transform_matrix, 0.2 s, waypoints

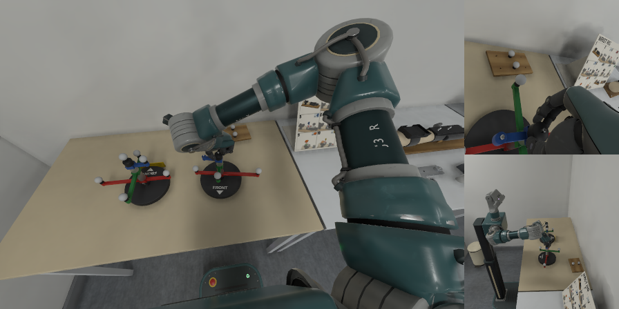R 481 -11 184, 0 0 -100, 70 -72 0, 20, tips 20 28 124, 24 62 125, 6 64 124, -10 40 61, -21 39 55. Base. Head -8 52. Camera 129 -12 632, 61 -8 -79, -14 -99 0
matrix: 0.718 0.696 0.003 0.481 0.696 -0.718 0.004 -0.011 0.005 -0.001 -1.000 0.184; gripper: 0.020; thumb: 0.020 0.028 0.124; index: 0.024 0.062 0.125; middle: 0.006 0.064 0.124; ring: -0.010 0.040 0.061; little: -0.021 0.039 0.055
base: 0.000 0.000 0.000
head: -0.139 0.907

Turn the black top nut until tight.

matrix: 0.594 0.805 0.002 0.482 0.805 -0.594 0.006 -0.012 0.005 -0.002 -1.000 0.186; gripper: 0.004; thumb: 0.017 0.060 0.111; index: 0.021 0.046 0.119; middle: 0.006 0.050 0.118; ring: -0.010 0.040 0.058; little: -0.021 0.039 0.053
head: -0.138 0.907
